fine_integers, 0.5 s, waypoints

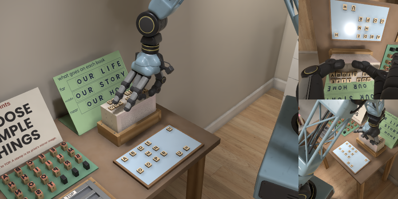R 630 -100 938, 3 10 -99, 29 95 11, 17, tips 0 -21 157, 30 124 157, 0 19 160, -30 125 157. Camera 131 787 1608, 40 -73 -56, -88 -47 -2
62973,-10039,93776,4550,30866,1693,1736,0,-2137,15744,3034,12438,15718,0,1929,16028,-3034,12457,15684

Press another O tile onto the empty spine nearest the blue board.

57603,-431,90082,4573,30801,2047,1850,0,-2073,15754,3034,12423,15735,0,1950,15987,-3034,12442,15699
